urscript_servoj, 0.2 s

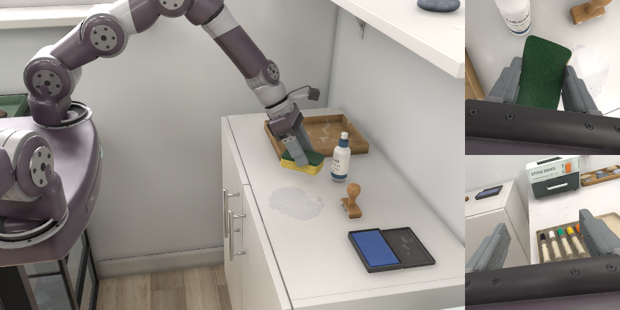R joints 108 78 5 132 -97 -80 147, 223 -397 61, 99 -10 -7, -10 -99 -3, 94. L joints -4 55 -6 93 53 16 106, 627 98 87, 45 -25 -86, -49 -87 0, 54. Torso joints 679. Camera 303 -795 654, 14 84 -52, 99 -16 -1
servoj([1.8778, 1.3613, 0.0871, 2.2954, -1.7001, -1.3985, 2.5678]) # right
rq_move(0) # right
servoj([-0.0716, 0.9634, -0.1029, 1.6151, 0.9269, 0.2767, 1.8486]) # left
rq_move(108) # left
set_torso([0.679])

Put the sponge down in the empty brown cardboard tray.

servoj([1.8770, 1.3614, 0.0870, 2.2950, -1.6991, -1.3988, 2.5682]) # right
servoj([0.0195, 0.9799, -0.1213, 1.5843, 0.8155, 0.2823, 1.9888]) # left
rq_move(111) # left
